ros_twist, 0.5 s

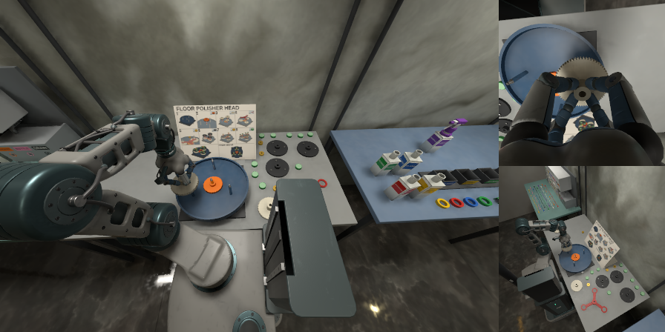R 207 -282 187, 1 0 -100, 69 -73 1, 23, tips 0 -20 157, 21 0 157, 0 21 157, -20 0 157. Base. Head -90 52. Camera -60 88 743, 0 -62 -79, -100 0 0

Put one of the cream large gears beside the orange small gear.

twist: {linear: {x: -0.014, y: 0.004, z: -0.005}, angular: {x: 0.00, y: 0.00, z: 0.00}}
gripper: {position: 0.008}
thumb: {thumb_x: 0.000, thumb_y: 0.000, thumb_z: 0.000}
index: {index_x: 0.000, index_y: 0.000, index_z: 0.000}
middle: {middle_x: 0.000, middle_y: 0.000, middle_z: 0.000}
ring: {ring_x: 0.000, ring_y: 0.000, ring_z: 0.000}
cmd_vel: {linear: {x: 0.000, y: 0.000}, angular: {z: 0.000}}
head: {pan: 0.00, tilt: 0.00}
